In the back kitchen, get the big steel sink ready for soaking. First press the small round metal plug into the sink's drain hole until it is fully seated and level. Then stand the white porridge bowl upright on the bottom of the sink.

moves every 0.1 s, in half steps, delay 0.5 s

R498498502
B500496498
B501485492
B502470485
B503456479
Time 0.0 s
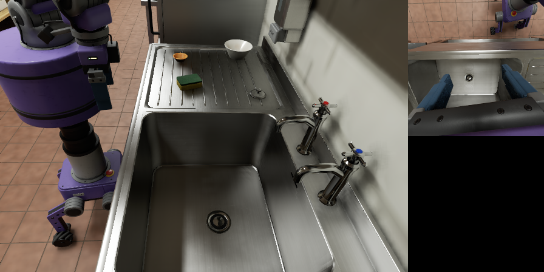C543 R444588375500600501477499597094e403488396

B504446474
R501504484 B504442471
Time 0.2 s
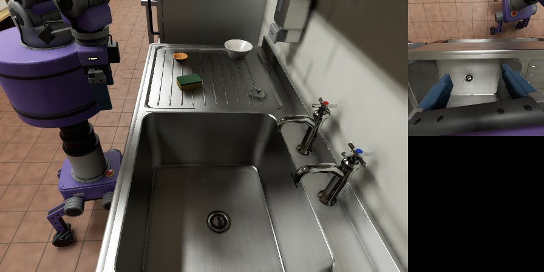C543 R444589375500600501477499597094e403488396

B503441470
B503446472
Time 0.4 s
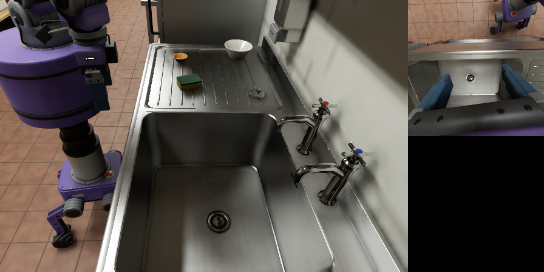C543 R443588372500600500479500598094e403488393

B503454476
R497492512 B502466482
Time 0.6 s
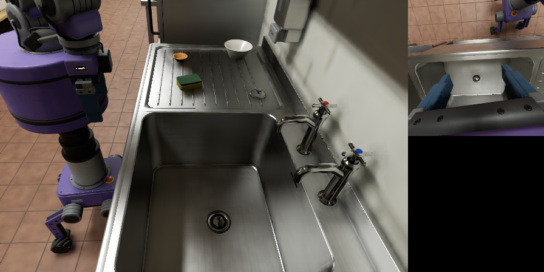C543 R443588359500600500482500598094e404489383

B501479489
hold
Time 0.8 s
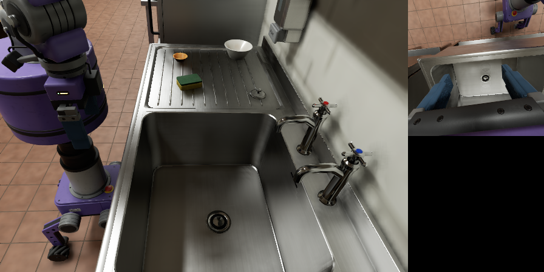C543 R443589340500600501487499599094e404489368

hold
hold
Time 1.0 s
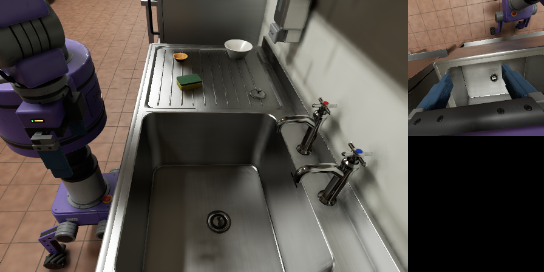C543 R441589326500600502491498600094e403488355

hold
hold
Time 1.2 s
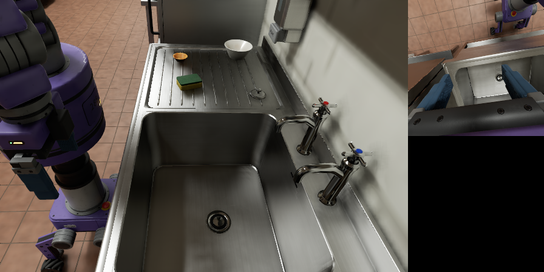C543 R440589317500600502493498600094e402488347

hold
hold
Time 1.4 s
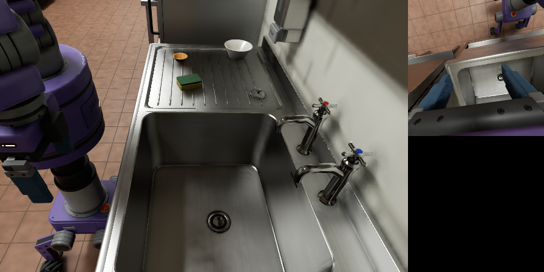C543 R439589317500600501494499600094e401487346

hold
hold
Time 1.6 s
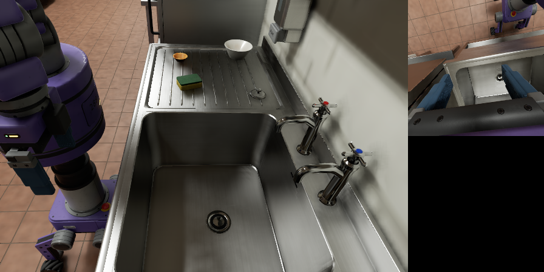C543 R439588319500600501493499600094e401487347

hold
R511500519500500498460
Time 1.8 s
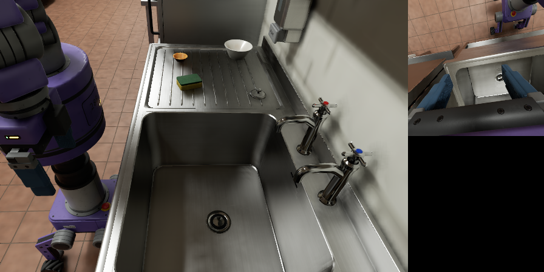C543 R439588318500600501493499600094e401487346

R527504536500498498460
R544510557500498498460
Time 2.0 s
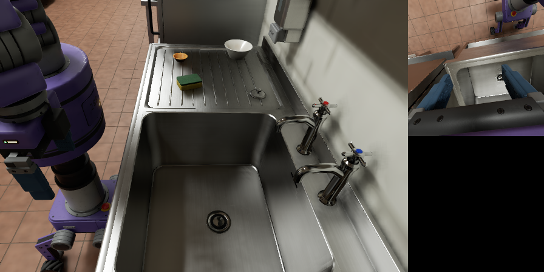C543 R439588317500600501494499600094e402488345

R555514574500496496462
R562516586502496494500
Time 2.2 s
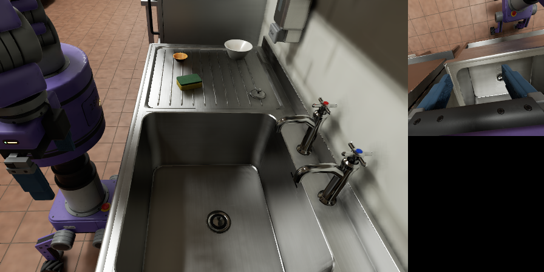C543 R439588317500600501493499600094e402488345

R566514588502496494500
R568514590502496494500
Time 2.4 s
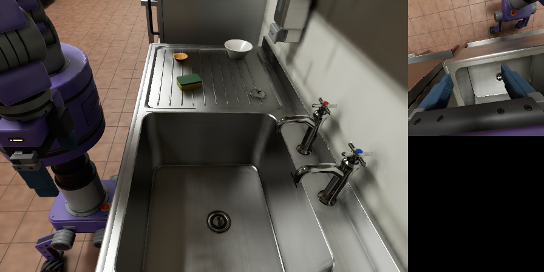C543 R441589320501600501493499600087e402488345

R566516592502496494500
R566516590502496494500
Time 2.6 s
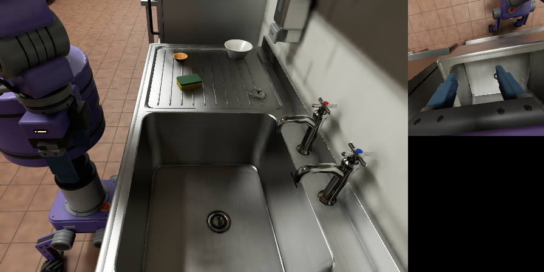C543 R446590326501600501492499600069e406487348

R566516590502496494500
R568516590502496494500
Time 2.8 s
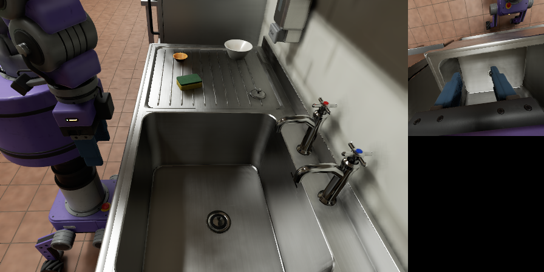C543 R453592335503600501491499600051e411487351

R566514590504496494500
R566514592504496494500
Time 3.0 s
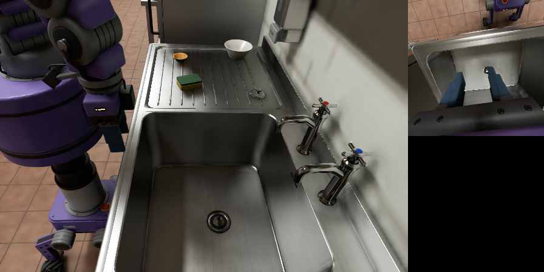C543 R461594345504600501489499599045e418486356

R566516590501496492500
R566516590501496492500
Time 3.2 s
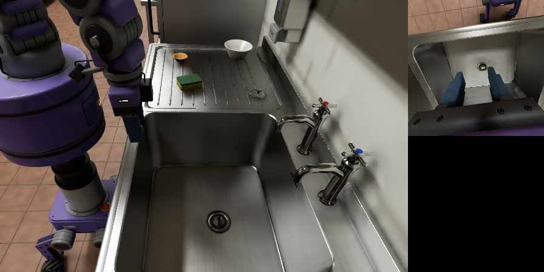C543 R468596354506600501488499599045e425487361

R564516592502496494500
R566516592502496494500
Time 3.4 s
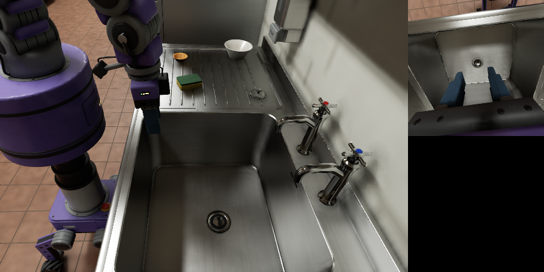C543 R475598364507600502487499599045e433487367

R568516592502496494500
R568514590502496494500
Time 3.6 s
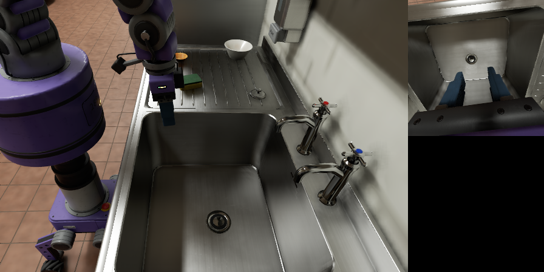C543 R483600373509600503485499599045e440488373

R566514590502496494500
R566516590501496492500
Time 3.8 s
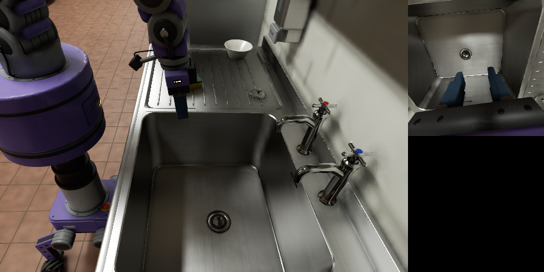C543 R490602382511599503484499599045e446490379

R568514592501498492500
R568514592502498494500
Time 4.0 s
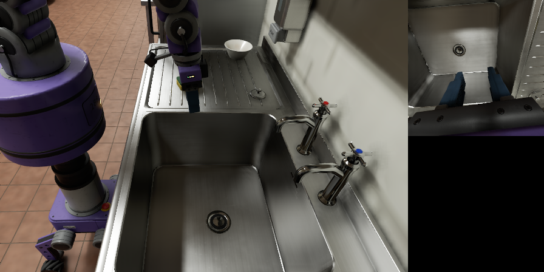C543 R497604392512599503483499598045e453492387

R564516590502496494500
R568514588501494492500
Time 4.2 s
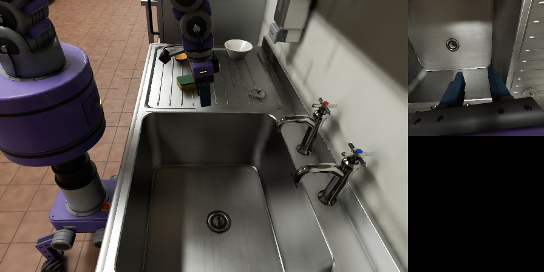C543 R505606401514599504481499598045e460494394

R566516590501496492500
R568516590501496492500
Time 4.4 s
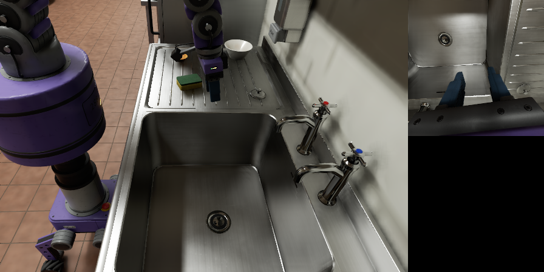C543 R512608411516599504480499598045e465496402

R566514590502496494500
R564514586502496494500
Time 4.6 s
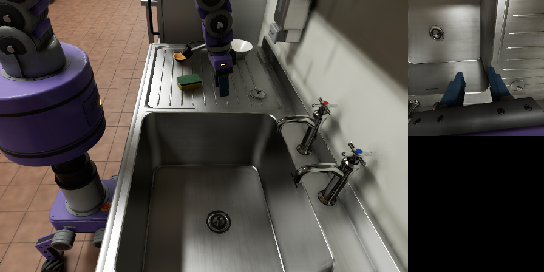C543 R519610420517598504479499598045e470499410

R564516586501496492500
R566518586
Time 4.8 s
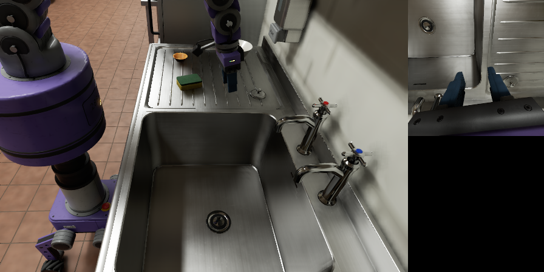C543 R527612430519598505477499597045e475503417

R566520586502498494500
R561532576502496494500
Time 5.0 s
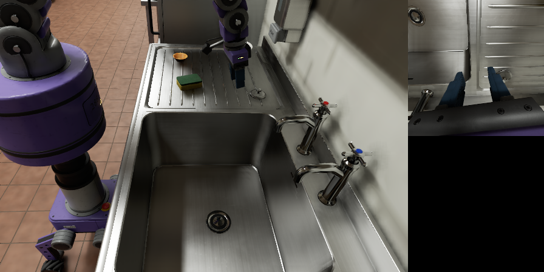C543 R534614439521598506476500597045e479507426

R554540562502496494500
R537540540502498494500
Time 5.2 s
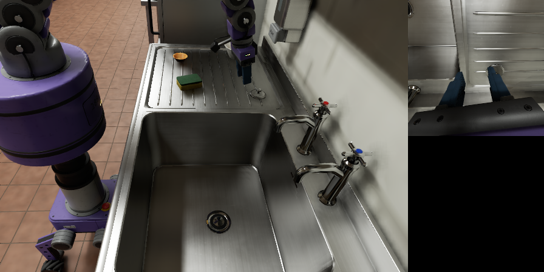C543 R541615449522597506475500597045e483511433

R519536519
R508518501
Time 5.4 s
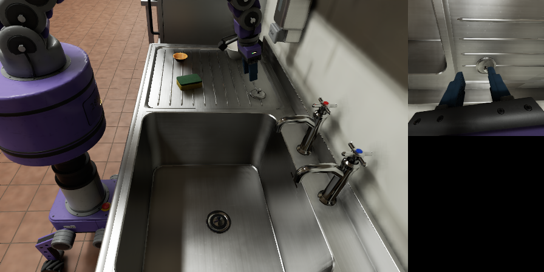C543 R549618458523597506474500597045e487517442

hold
hold
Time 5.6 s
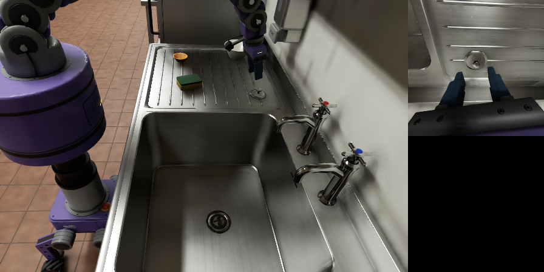C543 R555622466524597507472500596045e490524449

hold
hold
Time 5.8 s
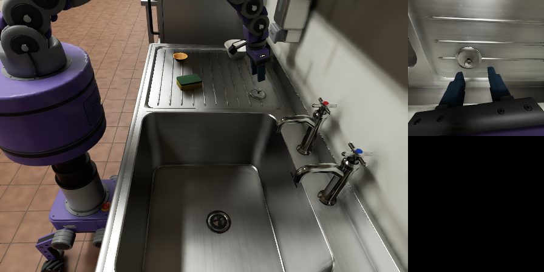C543 R559627470525596507472500596045e493532453

hold
hold
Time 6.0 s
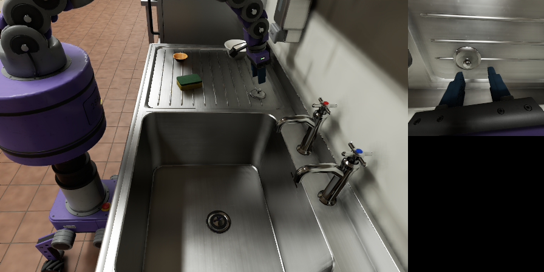C543 R560628470526596507472500596045e494535454

R498494494
hold
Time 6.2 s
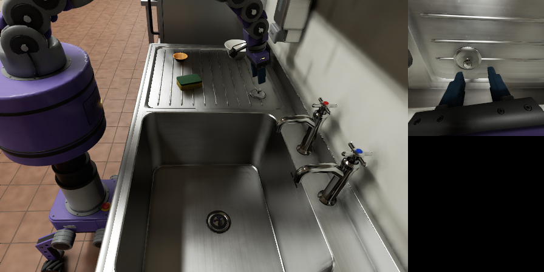C543 R560628470526596507472500596045e494534454

hold
hold
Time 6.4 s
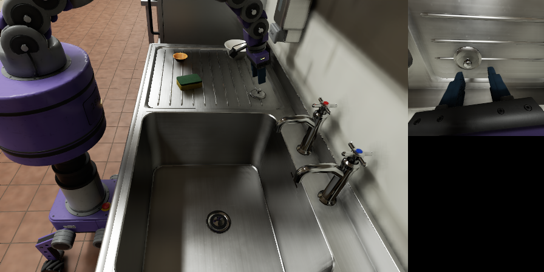C543 R560628470526596507472500596045e494534453

R499506488500502500500
R500516478500504500500
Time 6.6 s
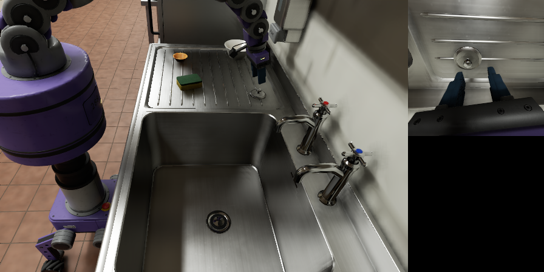C543 R560628470526596507472500596045e494534453

R502524478
R503526486500502500500
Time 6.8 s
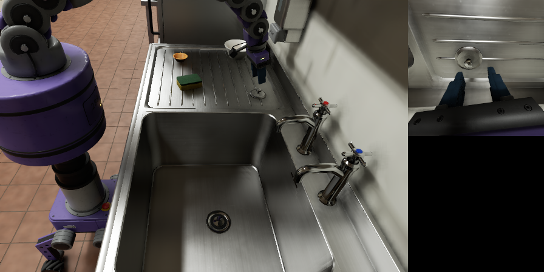C543 R560628470527596508472500596045e493534453

R506526494
R506528500
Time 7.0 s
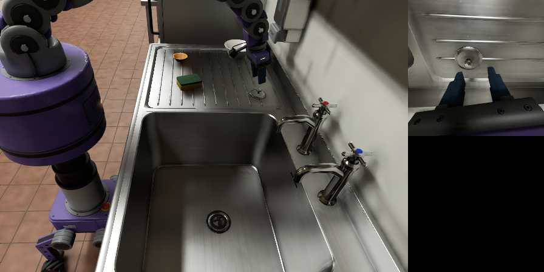C543 R560628470527596507472500596045e493534453

R504528502
R502524500
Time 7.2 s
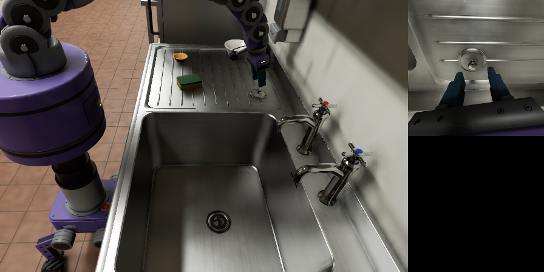C543 R560631467526596507474500596045e494535452

R502510500
hold
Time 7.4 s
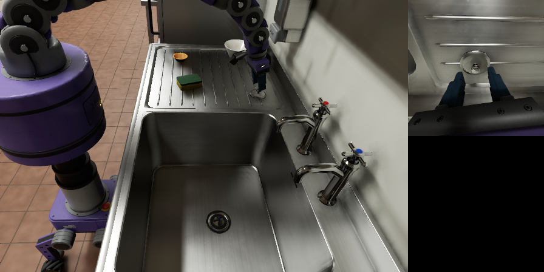C543 R561634466526596507474500597045e495538451

hold
R498496498502500500460
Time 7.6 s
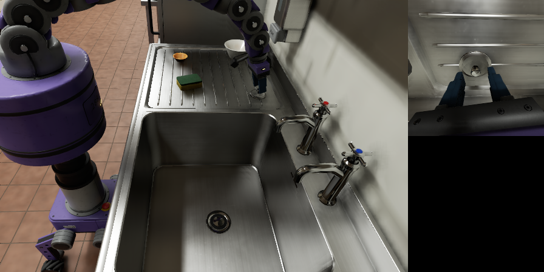C543 R562638466526596507474500597045e496541452

R498498498502500500460
R500496496500500498461
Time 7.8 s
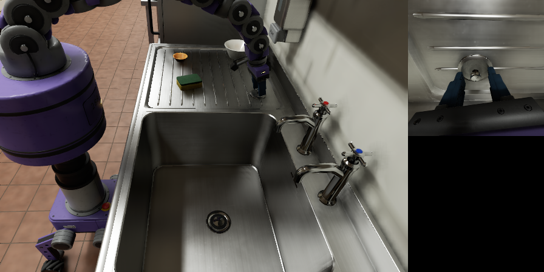C543 R562640466526596506474500597045e496545452

hold
R498496498500500500500
